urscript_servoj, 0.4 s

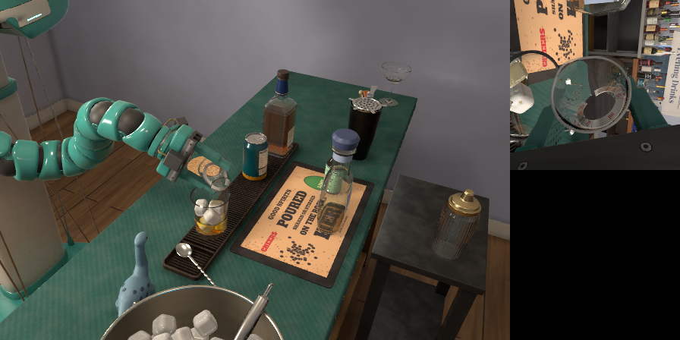R joints 17 16 -30 26 -35 -30 -125, 826 -112 174, 88 16 -44, 40 23 89, 56. Torso joints 598. Camera 1197 -767 722, -33 75 -58, 90 42 4
servoj([0.2882, 0.2854, -0.5255, 0.4514, -0.6106, -0.5212, -2.1735])
rq_move(124)
set_torso([0.598])

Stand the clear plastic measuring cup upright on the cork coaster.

servoj([0.2164, 0.2848, -0.5389, 0.4751, -0.6483, -0.5670, -1.7271])
rq_move(135)
set_torso([0.603])
